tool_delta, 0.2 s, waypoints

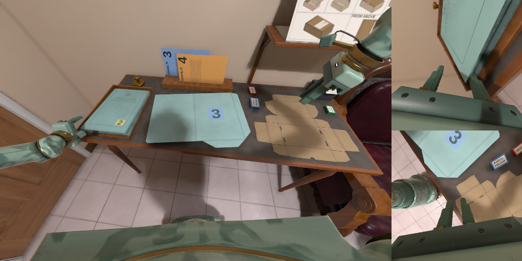R 356 283 333, -23 96 12, 47 0 89, 19. L -568 511 403, -12 43 90, -4 90 -43, 58. Base. Head -3 54. Camera 572, 0 81 58, 100 0 0

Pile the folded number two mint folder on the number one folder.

R500500500500501500500 L493512473499500500500 B500500500 E499499
